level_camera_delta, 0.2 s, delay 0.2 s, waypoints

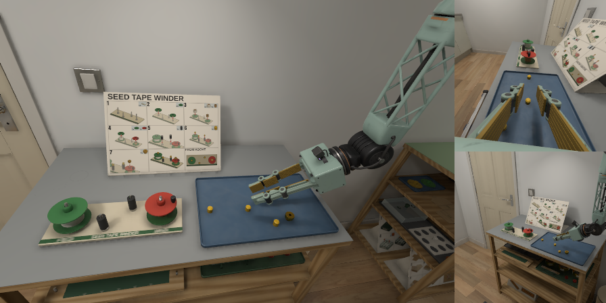R 150 471 481, -84 53 -6, -7 -1 100, 38. Base. Camera 560, 6 56 83, 99 -10 0

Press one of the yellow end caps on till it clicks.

R504504500500499499500 B500500500
